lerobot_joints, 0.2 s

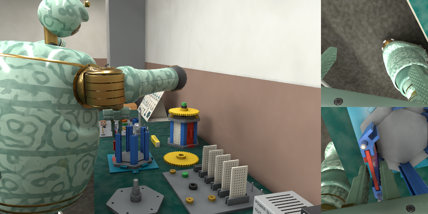R joints 103 10 -101 108 117 -94 78, 393 14 140, 1 0 -100, 74 -67 0, 17. L joints 149 80 -117 118 156 -133 87, 382 399 322, 0 1 -100, 0 -100 -1, 110. Torso joints 270. Base. Camera -400 -737 487, 82 54 -20, 55 -83 1
{"right_j1.pos": 102.6, "right_j2.pos": 10.5, "right_j3.pos": -101.4, "right_j4.pos": 107.6, "right_j5.pos": 116.6, "right_j6.pos": -94.3, "right_j7.pos": 77.8, "right_grip.pos": 15, "left_j1.pos": 148.9, "left_j2.pos": 80.1, "left_j3.pos": -117.0, "left_j4.pos": 117.8, "left_j5.pos": 155.7, "left_j6.pos": -133.3, "left_j7.pos": 87.1, "left_grip.pos": 100, "t1.pos": 270.3, "forward.pos": 0.0, "left.pos": 0.0, "turn_left.pos": 0.0}

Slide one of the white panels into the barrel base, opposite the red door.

{"right_j1.pos": 103.4, "right_j2.pos": 10.5, "right_j3.pos": -101.0, "right_j4.pos": 107.6, "right_j5.pos": 117.6, "right_j6.pos": -94.6, "right_j7.pos": 77.8, "right_grip.pos": 15, "left_j1.pos": 148.9, "left_j2.pos": 80.2, "left_j3.pos": -117.0, "left_j4.pos": 117.8, "left_j5.pos": 155.7, "left_j6.pos": -133.3, "left_j7.pos": 87.1, "left_grip.pos": 100, "t1.pos": 270.3, "forward.pos": 0.0, "left.pos": 0.0, "turn_left.pos": 0.0}
